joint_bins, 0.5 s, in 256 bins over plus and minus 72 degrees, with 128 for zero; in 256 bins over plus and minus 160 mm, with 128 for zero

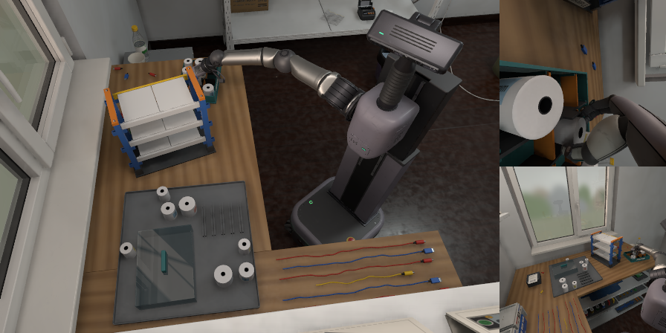R joints 139 95 29 43 -90 -33 -35, 305 -786 57, -19 -46 -87, 93 -37 0, 38, tips 12 13 105, 20 63 106, 6 63 105, -9 36 47. Torso joints 704. Base. Camera 896 322 1207, -35 -42 -84, -77 64 0

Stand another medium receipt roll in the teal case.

128 128 129 128 127 127 128 176 128 122 128 128 136 128 128 136 128 128 127 131 128 128 128 128
